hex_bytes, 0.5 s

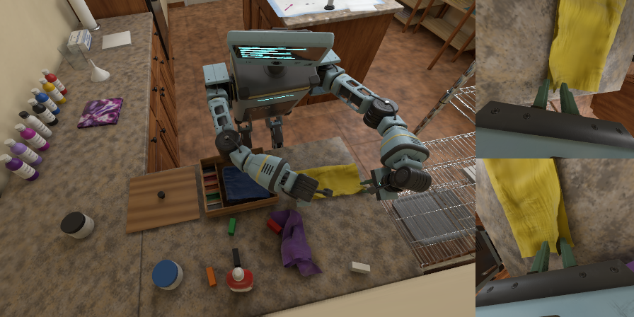R 203 826 407, 14 91 38, 7 38 -92, 22. L 461 825 421, -20 91 35, -7 -37 92, 22. Base. Camera 1763, -4 82 57, 100 5 0

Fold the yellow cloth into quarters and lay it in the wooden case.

8167F87897927EC7F3CD08098117858617EB807CD3800800800
